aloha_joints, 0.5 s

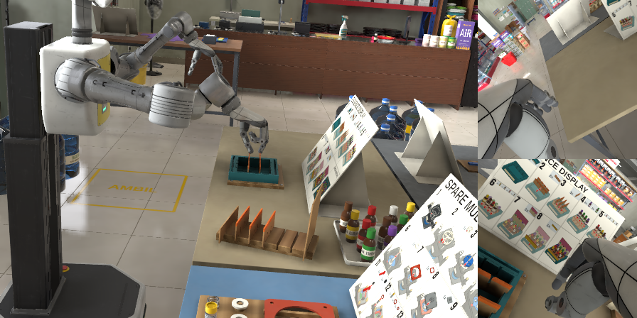R joints 74 63 -78 131 38 -86 99, 626 -182 140, 15 -3 -99, 97 -17 15, 4, tips 16 36 134, 17 65 135, 7 47 80, -11 43 71. L joints 1 73 34 133 78 -97 32, 453 500 246, 0 0 -100, -100 0 0, 104, tips 9 10 133, 25 -112 135, 7 -113 135, -11 -113 131. Torso joints 631. Base. Camera 446 -1812 655, 7 94 -32, 100 -5 7
[0.022, 1.276, 0.600, 2.316, 1.362, -1.699, 0.567, 1.00, 0.009, 0.010, 0.133, 0.025, -0.112, 0.135, 0.007, -0.113, 0.135, -0.011, -0.113, 0.131, 1.293, 1.093, -1.360, 2.286, 0.665, -1.506, 1.730, 0.04, 0.016, 0.036, 0.134, 0.017, 0.065, 0.135, 0.007, 0.047, 0.080, -0.011, 0.043, 0.071, 0.631, 0.000, 0.000, 0.000]

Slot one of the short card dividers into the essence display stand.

[0.022, 1.275, 0.599, 2.315, 1.360, -1.698, 0.566, 1.00, 0.009, 0.010, 0.133, 0.025, -0.112, 0.135, 0.007, -0.113, 0.135, -0.011, -0.113, 0.131, 1.216, 1.374, -1.328, 2.267, 0.701, -1.300, 1.612, 0.04, 0.016, 0.035, 0.134, 0.016, 0.065, 0.135, 0.007, 0.047, 0.080, -0.011, 0.043, 0.071, 0.632, 0.000, 0.000, 0.000]
